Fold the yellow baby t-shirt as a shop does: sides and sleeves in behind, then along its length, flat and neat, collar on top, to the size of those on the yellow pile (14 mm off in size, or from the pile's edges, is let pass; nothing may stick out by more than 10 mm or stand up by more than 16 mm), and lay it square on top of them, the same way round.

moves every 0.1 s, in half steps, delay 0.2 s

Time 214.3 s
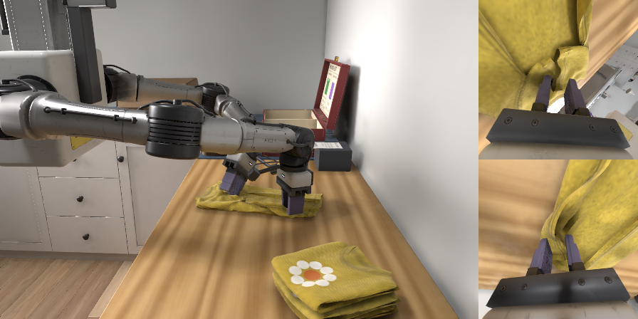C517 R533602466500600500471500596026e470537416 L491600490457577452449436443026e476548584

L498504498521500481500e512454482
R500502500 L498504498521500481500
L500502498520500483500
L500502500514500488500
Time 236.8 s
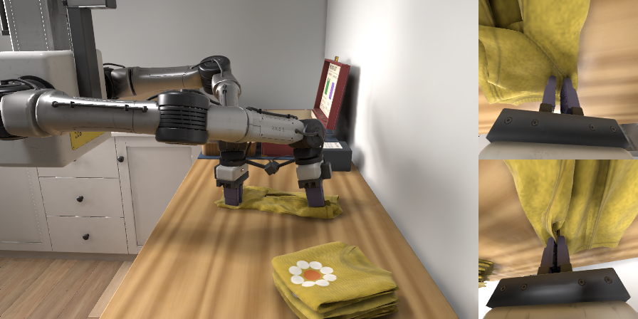C517 R548598465519598489533504594003e472534426 L495603480501600499460500409012e481524554

L488504504
L487502506500502500500
L485502506500504500500
L483502507
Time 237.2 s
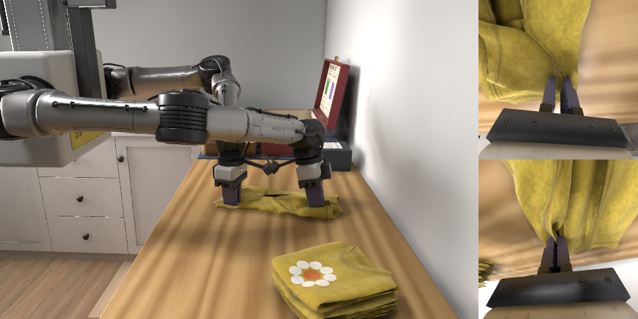C517 R548598465519598489533504594003e472534426 L493603481500600500459500409012e481524555

L483502507500502502500
L483502509500502502500
L483502507
L487502506500502500500
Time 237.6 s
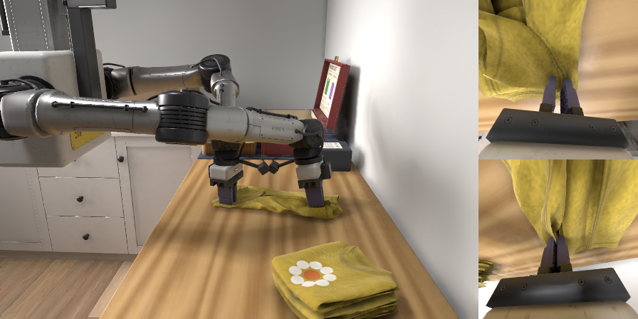C517 R548598465519598490533504594003e472534426 L490603482500600500457500410012e481523556

L488502504
L490502503500502500500
L492502503
L494502503
